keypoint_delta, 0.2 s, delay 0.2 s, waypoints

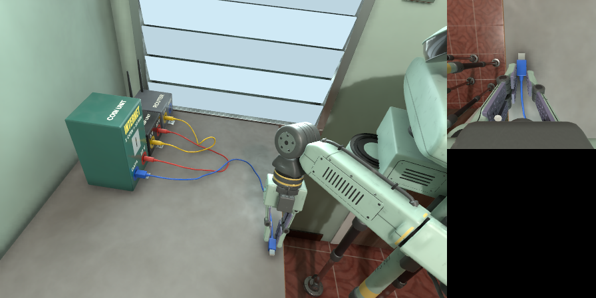R 166 571 358, -5 96 -29, -99 0 15, 16. Base. Camera 597, 5 65 75, 100 -8 0

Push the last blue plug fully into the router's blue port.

R493446530468505520501503521 B500500500
